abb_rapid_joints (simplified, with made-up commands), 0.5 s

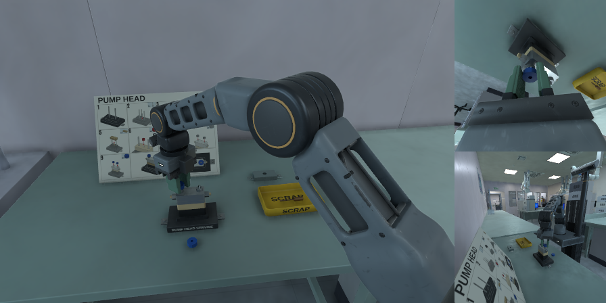R joints -41 41 72 0 67 169, 483 362 129, 0 0 -100, 78 -62 0, 24. Torso joints 456. Base. Camera -86 253 544, 87 -3 -49, -5 -100 -2
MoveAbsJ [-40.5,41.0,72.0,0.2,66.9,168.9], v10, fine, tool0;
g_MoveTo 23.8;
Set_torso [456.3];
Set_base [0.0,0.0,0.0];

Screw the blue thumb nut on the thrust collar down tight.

MoveAbsJ [-40.6,41.0,71.9,0.2,67.0,168.8], v10, fine, tool0;
g_MoveTo 38.8;
